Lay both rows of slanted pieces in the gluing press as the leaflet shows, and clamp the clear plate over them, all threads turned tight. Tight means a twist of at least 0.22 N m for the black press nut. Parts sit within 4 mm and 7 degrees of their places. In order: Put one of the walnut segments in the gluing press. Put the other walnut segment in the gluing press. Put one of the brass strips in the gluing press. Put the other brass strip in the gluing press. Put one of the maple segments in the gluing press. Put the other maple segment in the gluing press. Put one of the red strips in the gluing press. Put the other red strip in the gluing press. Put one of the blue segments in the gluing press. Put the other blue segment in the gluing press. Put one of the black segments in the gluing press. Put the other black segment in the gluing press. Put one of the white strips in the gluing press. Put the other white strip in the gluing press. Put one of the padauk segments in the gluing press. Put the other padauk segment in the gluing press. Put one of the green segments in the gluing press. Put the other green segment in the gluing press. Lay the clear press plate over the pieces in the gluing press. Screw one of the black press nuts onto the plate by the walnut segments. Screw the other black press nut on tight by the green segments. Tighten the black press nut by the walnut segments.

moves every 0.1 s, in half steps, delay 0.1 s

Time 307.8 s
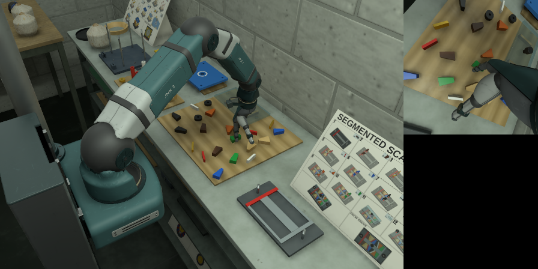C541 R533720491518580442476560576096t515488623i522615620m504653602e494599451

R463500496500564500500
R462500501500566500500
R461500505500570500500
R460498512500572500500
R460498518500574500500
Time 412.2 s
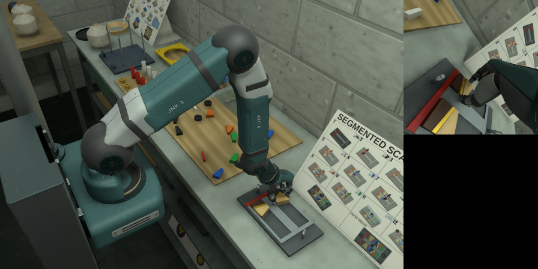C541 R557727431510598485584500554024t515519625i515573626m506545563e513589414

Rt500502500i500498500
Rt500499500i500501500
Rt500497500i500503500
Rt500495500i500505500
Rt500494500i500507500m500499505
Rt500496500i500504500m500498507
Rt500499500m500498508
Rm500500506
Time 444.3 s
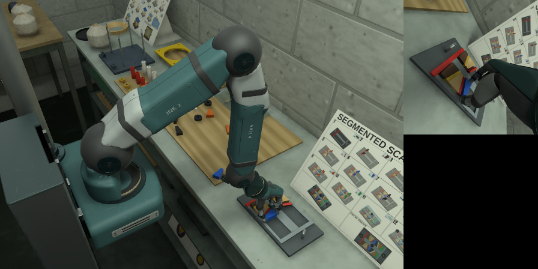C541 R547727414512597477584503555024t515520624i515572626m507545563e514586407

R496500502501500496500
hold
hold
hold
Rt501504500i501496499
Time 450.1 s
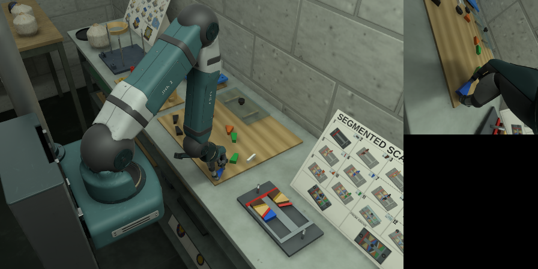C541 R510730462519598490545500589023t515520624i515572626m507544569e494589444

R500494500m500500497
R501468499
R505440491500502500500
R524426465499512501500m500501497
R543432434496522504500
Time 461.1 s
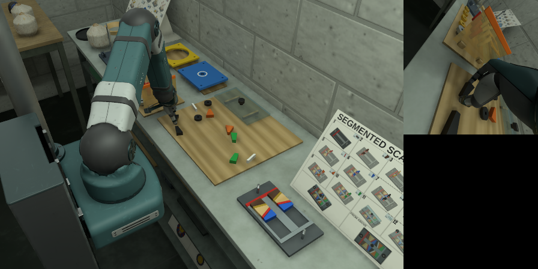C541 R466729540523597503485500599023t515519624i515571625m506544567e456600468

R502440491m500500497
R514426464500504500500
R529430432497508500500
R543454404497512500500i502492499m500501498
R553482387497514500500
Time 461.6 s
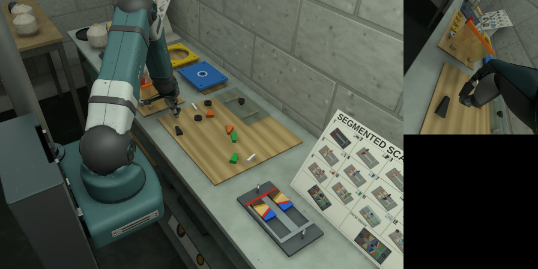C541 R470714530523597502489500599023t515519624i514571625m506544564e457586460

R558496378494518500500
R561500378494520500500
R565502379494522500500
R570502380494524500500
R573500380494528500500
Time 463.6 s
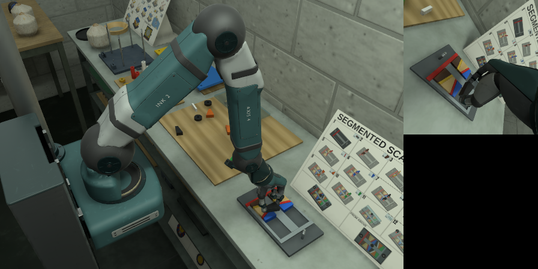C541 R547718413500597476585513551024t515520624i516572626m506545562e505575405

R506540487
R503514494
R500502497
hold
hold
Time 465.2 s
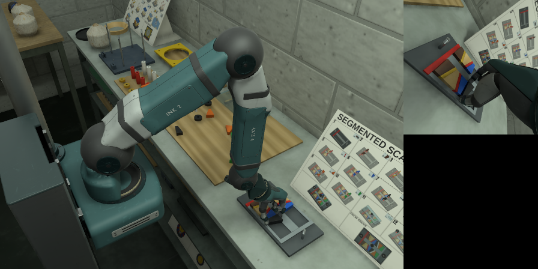C541 R548727412509597478587503550024t515519624i516572626m506545562e514586404

hold
R499500501
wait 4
Rt500504499i500496499
Rt499500500i500499500
Rt500498500i500502500
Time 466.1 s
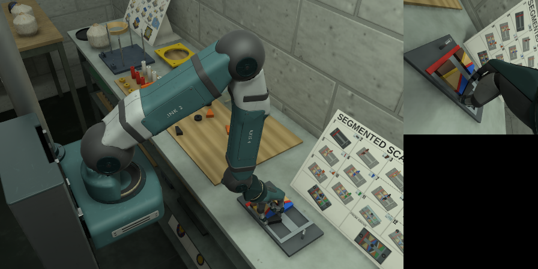C541 R548727412513597479586499550024t515519624i516572626m506545562e515587405

Rt500496500i500504500
Rt500494500i500507500m500499503
Rt500496500m500499507
Rt500498500m500499509
Ri500501500
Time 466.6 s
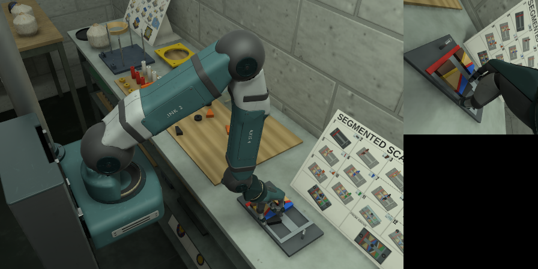C541 R548727412513597479586499550032t515514624i515579626m506544565e515587405

Rm500500505
hold
R499486501m500500502
R499458501
R483440517500494500500
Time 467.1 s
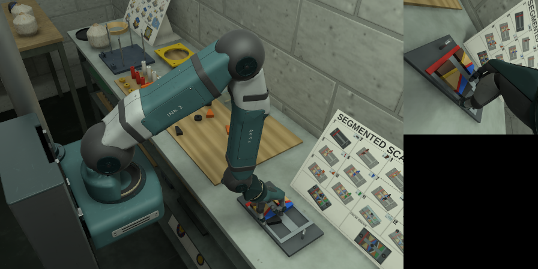C541 R548726412513597479586499550033t515513624i515580626m506543573e514586405

R453442544500484500500
R429460568499476499500
R415480583500468500500
R416496594499464501500
R425502605500462500500
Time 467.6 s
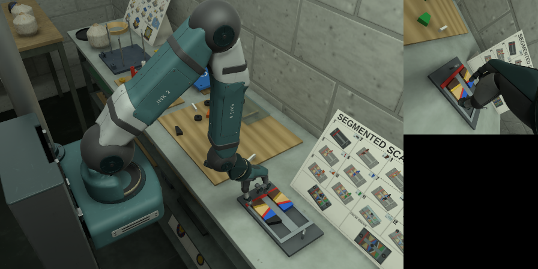C541 R534714425517597481577499564033t515513624i515580626m506543574e502574412

R425502610500460500500
R420500614500458500500
R413500610500458500500
R405502603500458500500
R402502600500458500500
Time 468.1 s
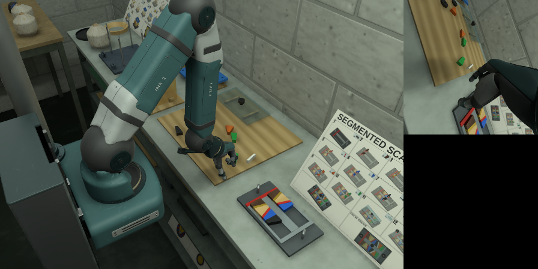C541 R514714452524596487548500588033t515513624i515580626m506543574e490574431

R407502602501460501500
R414500605501462501500
R420502611501464501500
R424502615501466501500
R427500617500470500500
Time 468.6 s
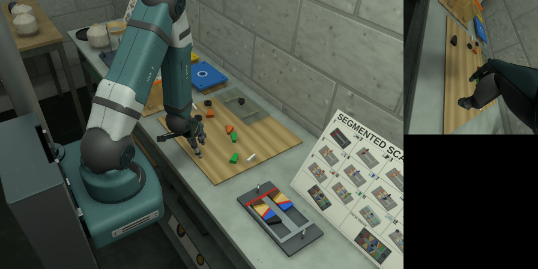C541 R492714479527596496514500599033t515513624i515580626m506543574e474575445

R430500617500472500500
R432502619501476501500
R436510614501480501500
R444524605501482501500
R458540580501486499500
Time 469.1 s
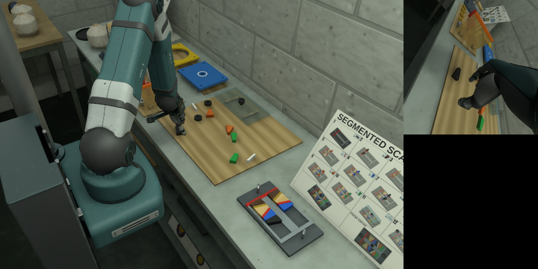C541 R476715510528596502489501599033t515513624i515580626m506543574e461580454

R474552547
R487544521501498501500
R493522507
R496506502
hold
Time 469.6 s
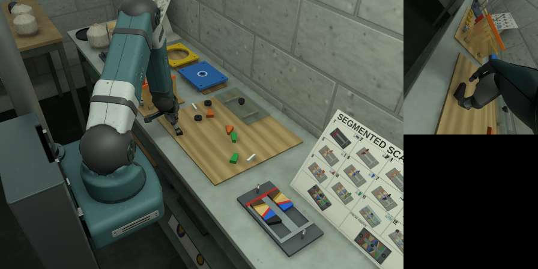C541 R470725522528596504483501599033t515513624i515580626m506543574e459590462

hold
hold
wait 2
R503508500501498499500
R504518498
R503520500
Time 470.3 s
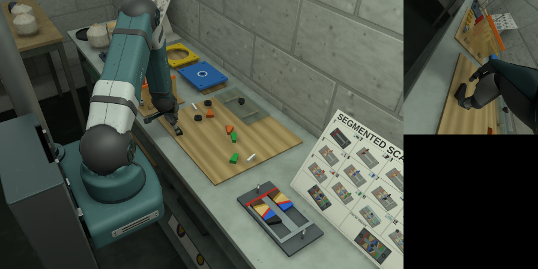C541 R470726522528596505483500598033t515513624i515580626m506543574e458591463

R501518501500500500500
R500512500
hold
hold
Rt501505500i500495500
hold
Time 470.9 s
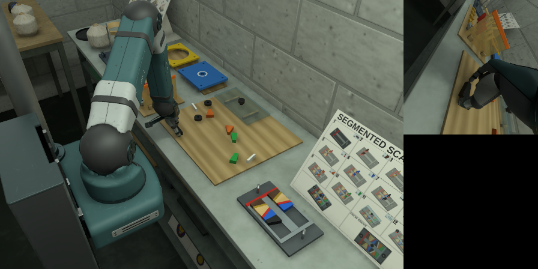C541 R470730522528596505482500598033t515513624i515580626m506543574e459594464

Ri500495500
Rt500504500i500495500
Rt500504500
Rt500504500
Rt500503499i500496499
Rt500506499i500492498m500500497
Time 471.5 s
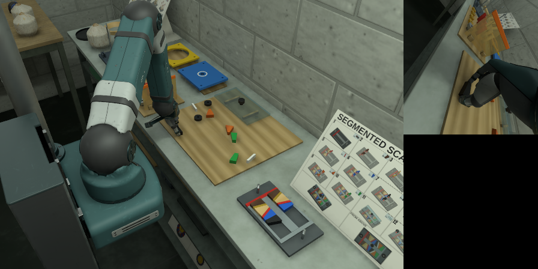C541 R470729522528596505482500598024t515519625i515573626m506543574e459594464

Rt500507499i501491498
Rt500508499m500500497
Rt500509499m500500497
Rm500500497
Rm500500497
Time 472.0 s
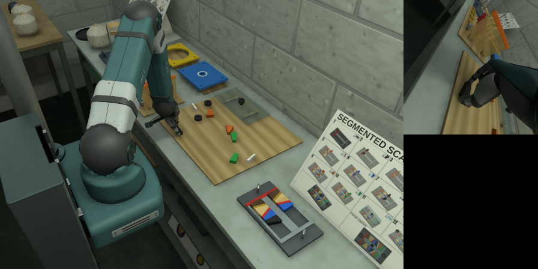C541 R470729522528596505482500598023t515519624i516572625m506543570e459594464

hold
R501494499t501508499m500500497
R501470499
R504442493
R519426466499506501500m500501498
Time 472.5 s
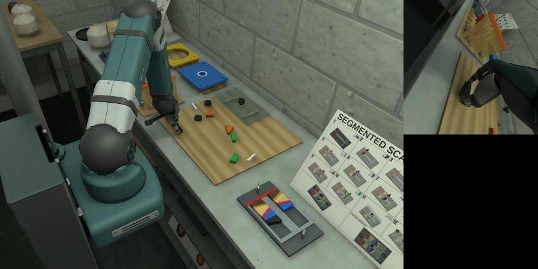C541 R470725522528596505482500598023t515519624i516572625m506543566e459592463

R539428438497512500500
R559454413496518502500
R572482395496524502500m500501498
R580498389496526502500
R584500390496528502500
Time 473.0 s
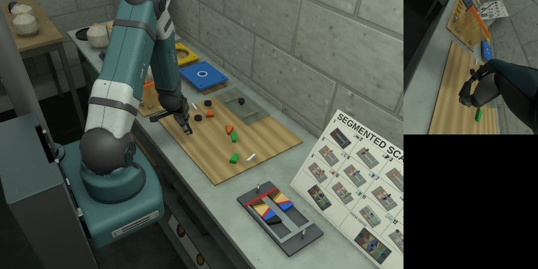C541 R483713501527596499498502600024t515519624i516572625m506545563e464577450

R587500393496532502500
R593500393496534502500
R595502394496536502500
R597502394496538502500
R600500397495538503500
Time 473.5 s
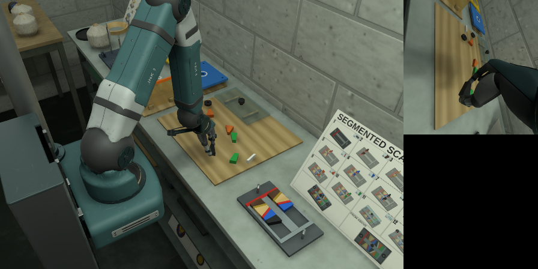C541 R505713473523597488528505596024t515519624i516572625m506545562e478573440

R605500398495540503500
R606500399496540502500
R608500400497538503500
R609500402497538503500
R611500403497536503500
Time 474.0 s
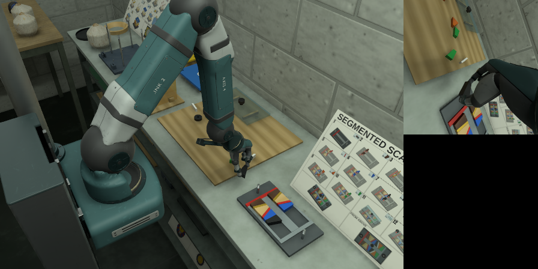C541 R531713447513597478560510580024t515519624i516572625m506545562e493572424

R614500406499534501500
R612502407499532501500
R606518415499526501500
R592536427499522501500
R560554451
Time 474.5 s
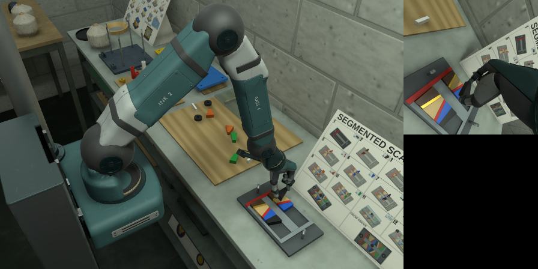C541 R559715425504597475579512560024t515519624i516572625m506545562e505576410

R526558477499504499500
R508540491
hold
hold
hold
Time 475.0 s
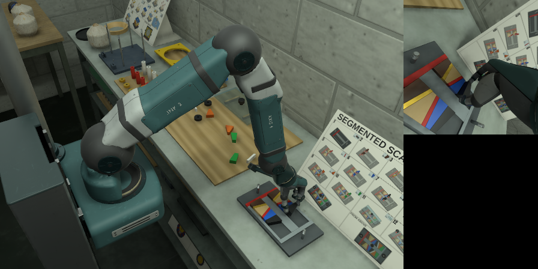C541 R564725421503597474582513556024t515519624i516572625m506545562e513586408

hold
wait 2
R499502501502504504500
R499506501502506507500
R499508501
R500508500
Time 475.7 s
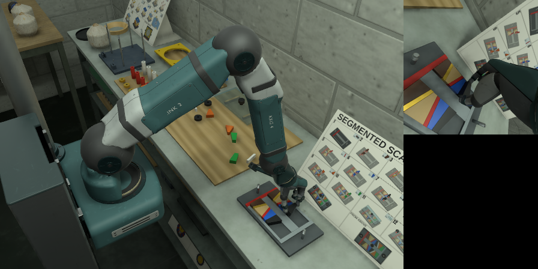C541 R564725421500597475582514555024t515519624i516572625m506545562e514587408

R501506501
R503502503
R500502500501500493500
R496502499504500487500
R494504500505500483500t502509498i500493499
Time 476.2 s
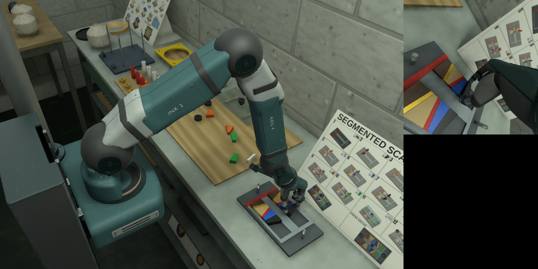C541 R564727421501597475583513555024t515519625i516572625m506545562e514588408

R493504502503500484500
R494502500502500491500
R496500502
hold
hold
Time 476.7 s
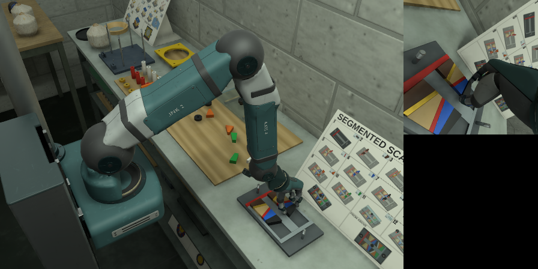C541 R563727421511597478584503555024t516520624i515573625m506545562e515589409

hold
Rt501504500i501496500
Rt500499500i500499500
Rt500498500i500502500
Rt500496500i500504500
Rt500495500i500506500m500499503
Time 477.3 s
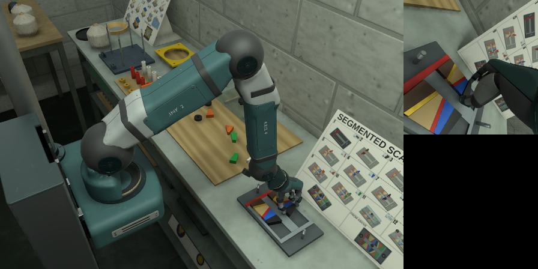C541 R563727422511597478583503555026t515519624i515574626m506545562e515589409

Rm500499506
Rt500498500
Rm500500506
Rm500500506
R501500499
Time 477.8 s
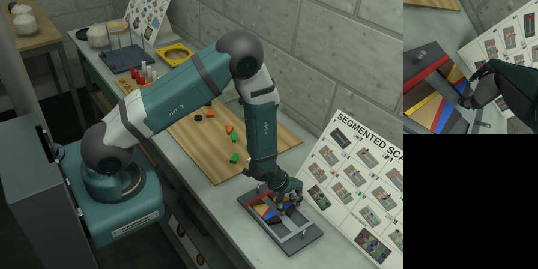C541 R563727421511597478584503555032t515514624i515580626m506544569e515589409

R500484500m500500503
R499458501m500500502
R481442518503496500500
R454444545503490500500
R438460573504484501500
